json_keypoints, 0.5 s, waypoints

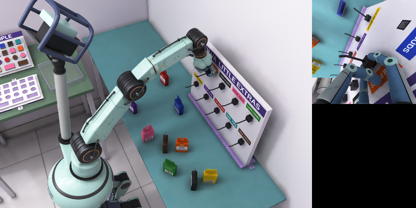R 631 59 1168, 31 1 -95, 95 -3 31, 30, tips 0 28 103, 18 8 147, -18 9 147. Base. Camera -35 -839 2231, 26 59 -76, 91 -42 -2
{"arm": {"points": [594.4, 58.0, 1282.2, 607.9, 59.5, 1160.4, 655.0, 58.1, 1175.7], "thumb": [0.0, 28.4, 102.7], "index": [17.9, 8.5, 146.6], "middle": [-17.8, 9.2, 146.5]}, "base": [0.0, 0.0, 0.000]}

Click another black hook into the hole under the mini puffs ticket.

{"arm": {"points": [593.7, 58.5, 1279.9, 619.9, 59.8, 1161.5, 652.2, 58.8, 1173.7], "index": [5.3, 7.0, 141.9], "middle": [-3.6, 7.7, 140.8]}}
